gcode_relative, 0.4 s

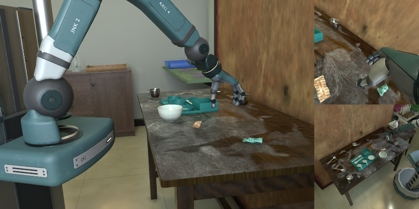R 460 407 100, -7 21 -98, 89 46 4, 65, tips 15 8 125, 21 88 126, 4 88 125. Base. Camera 499 -542 315, -28 93 -22, 96 28 -5

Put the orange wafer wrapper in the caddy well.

G91 G1 X-75.2 Y27.5 Z-34.9 A7.5 B5.6 C-2.5 S58.6
M100 (thumb) -0.5 -1.5 -0.4
M100 (index) -0.1 -1.4 0.0
M100 (middle) 0.0 -3.4 -1.0
